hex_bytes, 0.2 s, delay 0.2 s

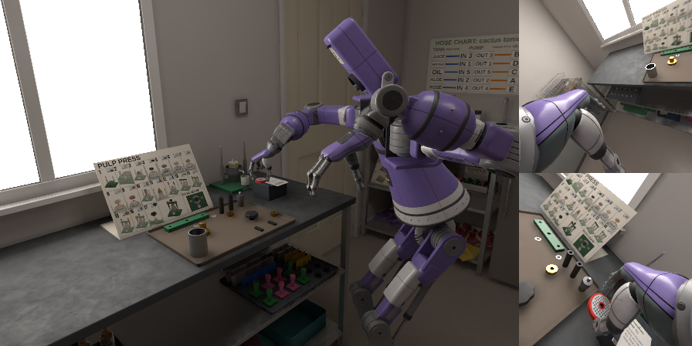R -12 483 1520, 0 100 0, -91 0 41, 43, tips 15 14 124, 24 73 125, 6 72 125, -10 41 59. L 169 289 816, 0 100 0, 99 0 11, 96, tips 15 12 123, 21 -106 124, 4 -106 125, -13 -107 122. Base. Camera 611, -1 29 96, 100 3 0

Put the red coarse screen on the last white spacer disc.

69F9DB78D8128008E1B53800800800800800800800800800800800800800800800800800800000800800800800800800800800800800800800800800800
